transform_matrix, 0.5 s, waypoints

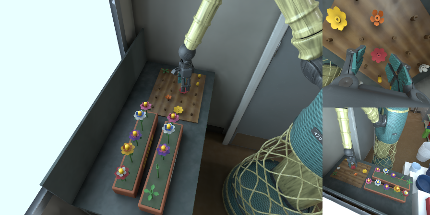R 505 -568 95, 1 0 -100, -3 -100 0, 65. Base. Camera 808 222 912, -13 -62 -78, -97 22 -2
matrix: 0.999 -0.031 0.009 0.505 -0.031 -1.000 0.004 -0.568 0.009 -0.004 -1.000 0.095; gripper: 0.065
base: 0.000 0.000 0.000

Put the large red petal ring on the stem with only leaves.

matrix: 0.999 -0.034 0.004 0.499 -0.034 -0.999 -0.007 -0.581 0.004 0.007 -1.000 0.069
